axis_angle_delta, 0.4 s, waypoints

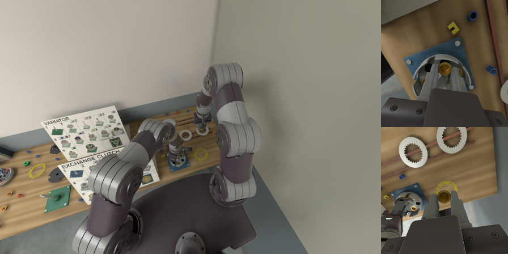R 438 -252 1064, 0 0 -100, -18 -98 0, 24. L 379 -42 910, 8 14 -99, 85 -53 -1, 24. Base. Camera 11 -27 1754, 54 -19 -82, -34 -94 0

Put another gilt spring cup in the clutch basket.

right position: 0.0 0.0 0.0; rotation: -0.98 0.19 0.02 0.1; gripper: 1.2
left position: 0.0 0.0 -1.1; rotation: -0.70 -0.69 -0.21 0.2; gripper: 1.2
base: 0.0 0.0 0.0
